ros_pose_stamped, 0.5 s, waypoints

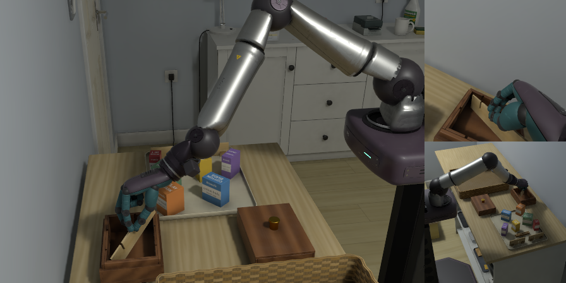R 710 140 92, 25 23 -94, 97 -5 24, 0, tips 15 41 124, 23 51 125, 6 54 125, -10 43 56, -22 41 51. Base. Camera 681 1018 725, -15 -88 -45, -99 16 0
pose: {position: {x: 0.7102, y: 0.1397, z: 0.0919}, orientation: {x: 0.705, y: 0.688, z: 0.171, w: 0.004}}
gripper: {position: 0.0000}
thumb: {thumb_x: 0.0146, thumb_y: 0.0411, thumb_z: 0.1238}
index: {index_x: 0.0230, index_y: 0.0511, index_z: 0.1246}
middle: {middle_x: 0.0058, middle_y: 0.0537, middle_z: 0.1245}
ring: {ring_x: -0.0100, ring_y: 0.0429, ring_z: 0.0559}
little: {little_x: -0.0217, little_y: 0.0414, little_z: 0.0509}
base: {forward: 0.0000, left: 0.0000, turn_left: 0.000}

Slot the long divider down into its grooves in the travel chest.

pose: {position: {x: 0.7115, y: 0.1452, z: 0.0877}, orientation: {x: 0.698, y: 0.690, z: 0.190, w: 0.013}}
thumb: {thumb_x: 0.0152, thumb_y: 0.0434, thumb_z: 0.1235}
index: {index_x: 0.0230, index_y: 0.0521, index_z: 0.1245}
middle: {middle_x: 0.0058, middle_y: 0.0527, middle_z: 0.1245}
ring: {ring_x: -0.0099, ring_y: 0.0414, ring_z: 0.0595}
little: {little_x: -0.0213, little_y: 0.0409, little_z: 0.0535}
